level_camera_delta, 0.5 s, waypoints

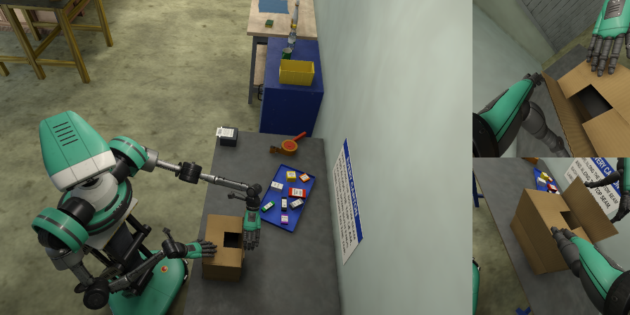R -155 1486 653, -3 100 -3, 88 4 47, 31, tips 55 104 75, 27 143 97, 4 156 98, -18 145 97, -40 123 85. L 93 1395 731, 0 100 -1, 7 1 100, 96, tips 15 36 106, 21 -131 105, 4 -131 108, -13 -131 104, -30 -124 85. Base. Camera 2457, 2 76 65, 100 -3 0

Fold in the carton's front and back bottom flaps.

R497512498498501508484t501500500i500498503m500483517r501498502l500500500 L462526504500500499499t500500500i501503504m500501500r500500500l500499499 B500500500
